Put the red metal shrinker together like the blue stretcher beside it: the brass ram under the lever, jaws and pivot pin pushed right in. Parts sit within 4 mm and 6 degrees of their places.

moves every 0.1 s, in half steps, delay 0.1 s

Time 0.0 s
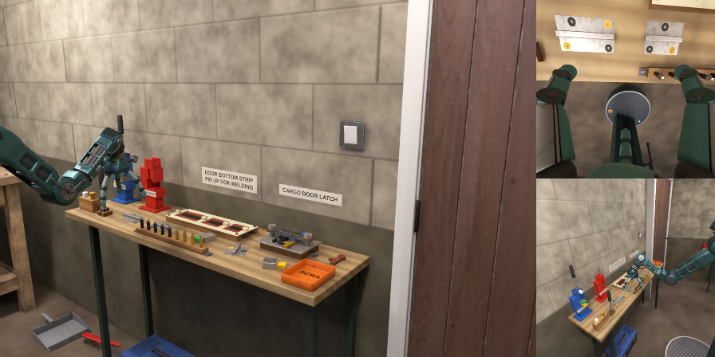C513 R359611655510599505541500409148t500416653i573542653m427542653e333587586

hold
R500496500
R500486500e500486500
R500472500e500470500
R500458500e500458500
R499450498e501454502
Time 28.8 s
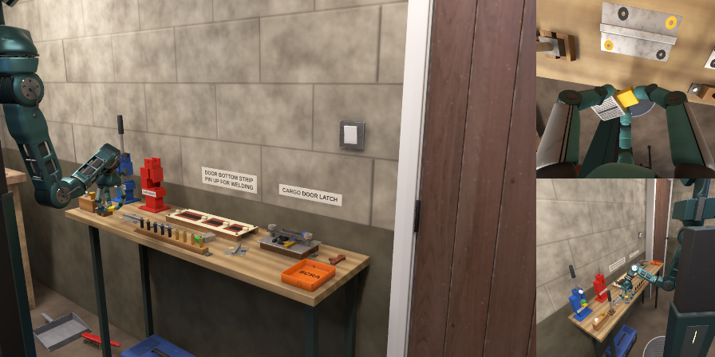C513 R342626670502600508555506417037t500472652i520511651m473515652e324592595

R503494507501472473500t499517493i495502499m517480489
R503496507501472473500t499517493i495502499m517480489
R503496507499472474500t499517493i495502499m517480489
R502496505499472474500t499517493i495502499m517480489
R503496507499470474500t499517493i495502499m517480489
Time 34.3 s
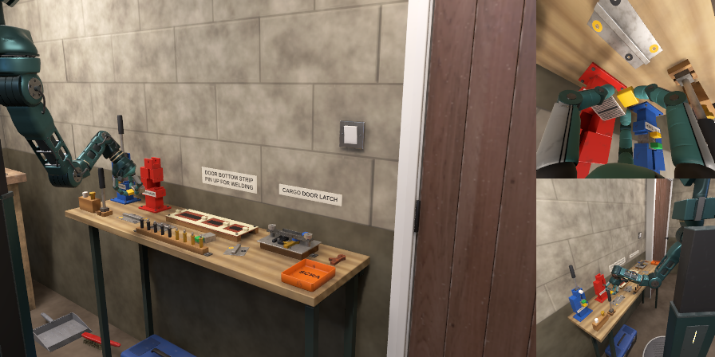C513 R354617699507594534406496533037t500472652i520511651m474515652e323581624

R500492511476478485500t499517493i494502499m517480490
R500494511478480486500t499517493i494502499m517480490
R501494508484484488500t499517493i494502499m517480489
R502496504488490492500t499517493i494502499m517479489
R501496502494494496500t499517493i494502499m517480490
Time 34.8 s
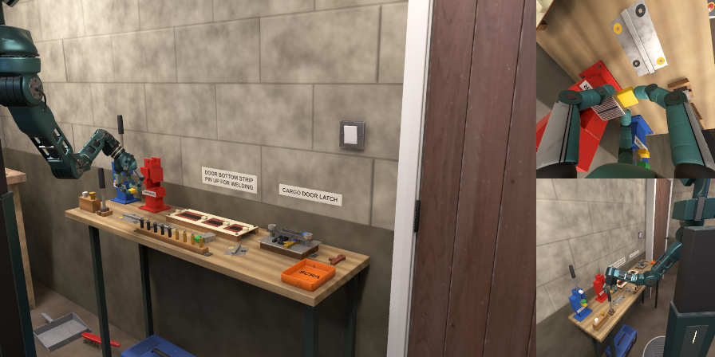C513 R354617701515598516402512515037t500472652i520511651m474515652e322576631

Rt499517493i494502499m517480490
Rt499517493i494502499m517480490
Rt499517493i494502499m517480490
Rt499517493i494502499m517480490
Rt499516493i494502499m517480490
Rt499516493i495503498m516481490
R501498497499500498500t499516493i495503498m516481490
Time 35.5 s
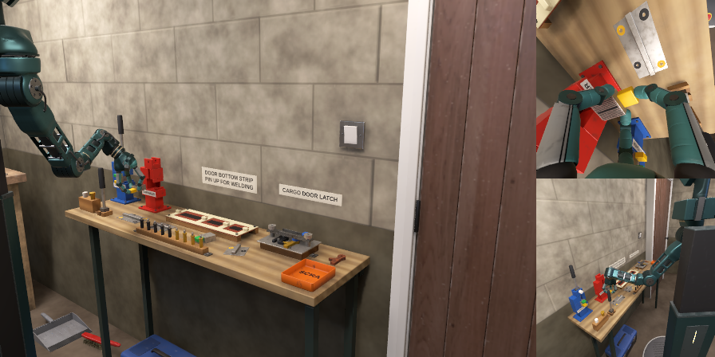C513 R354616702515598515402513513037t500472652i520511651m473515652e322576631

R503496497t499516493i495503499m516481490
R507496497498502501500t499518492i493502498m519479488
R513496494496504502500t499520491i491501498m522477486
R515496493t499520491i491501498m521478487
R511496495498502501500t499519491i492501498m520478487
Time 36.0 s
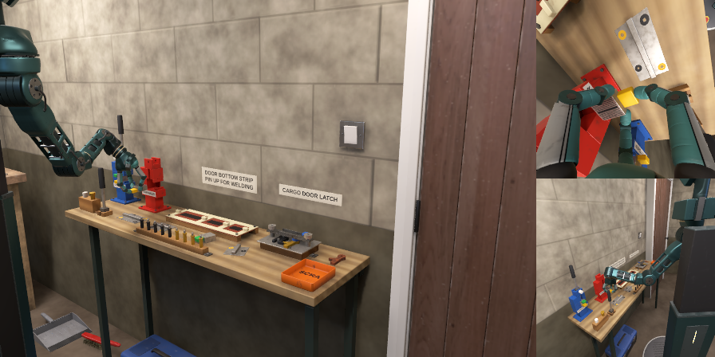C513 R357616700515598512402513514037t500472652i519511650m474515652e323575632

R505496498t499519492i492501499m520478488
Rt499519492i493502499m519478488
Rt499518492i493502498m519478488
Rt499518492i493502498m518479488
Rt499517493i494503499m518479489
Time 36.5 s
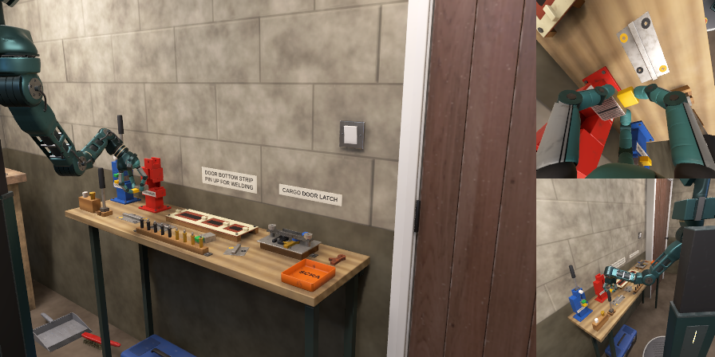C513 R357616700515598511402513515037t500472652i519511651m473515652e323575632

Rt499517493i494503499m518479489
Rt499517493i494503499m518479489
Rt499517493i494502499m518479489
Rt499517493i494502499m518479489
Rt499517493i494502499m518479489
R500496500t499517493i494502499m517479489
R503498503t499517493i494503498m517480489
R508498508500498500500t499517493i494503498m517480489
R509498511t499517493i494503498m517480489
R510500513t499517493i493502499m518479489
